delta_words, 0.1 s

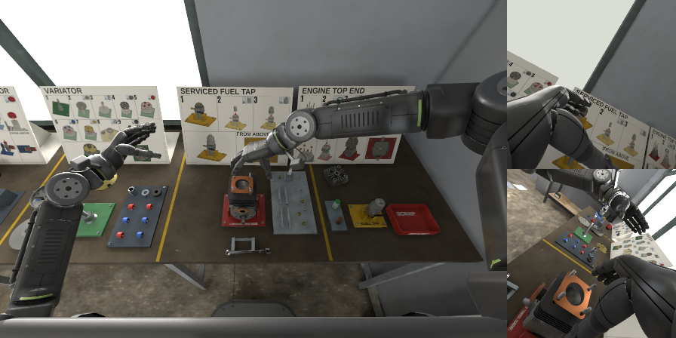R -5 458 329, -10 99 -6, -99 -10 10, 81, tips 13 -10 103, 18 89 104, 3 89 106, -10 90 102, -24 87 86. L -255 374 376, 90 22 38, 35 17 -92, 81, tips 13 10 103, 18 -89 104, 3 -89 105, -11 -90 102, -24 -88 86. Base. Head 0 53. Camera 672, 0 80 60, 100 0 0

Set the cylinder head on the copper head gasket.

R right 45 up 1 away 16 cw 6 tipright 1t500500500i500500500m500500500r500500500l500501499 L right 0 tipaway 0 B500500500
